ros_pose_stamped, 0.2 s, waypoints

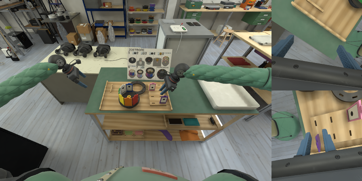R 650 -185 162, 0 41 -91, 100 0 0, 28. L 722 391 194, 16 -41 -90, -93 -37 0, 110. Base. Head 0 48. Camera 142 2 743, 66 0 -75, 1 -100 0
right_pose: {position: {x: 0.6504, y: -0.1847, z: 0.1617}, orientation: {x: -0.693, y: -0.691, z: -0.148, w: 0.145}}
right_gripper: {position: 0.0284}
left_pose: {position: {x: 0.7220, y: 0.3912, z: 0.1941}, orientation: {x: 0.807, y: -0.546, z: 0.186, w: 0.126}}
left_gripper: {position: 0.1100}
base: {forward: 0.0000, left: 0.0000, turn_left: 0.000}
head: {pan: 0.007, tilt: 0.837}

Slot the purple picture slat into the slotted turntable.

right_pose: {position: {x: 0.6421, y: -0.2153, z: 0.1070}, orientation: {x: -0.690, y: -0.686, z: -0.164, w: 0.166}}
left_pose: {position: {x: 0.7225, y: 0.3908, z: 0.1940}, orientation: {x: 0.807, y: -0.546, z: 0.186, w: 0.126}}
base: {forward: 0.0001, left: 0.0001, turn_left: 0.001}
head: {pan: 0.006, tilt: 0.835}
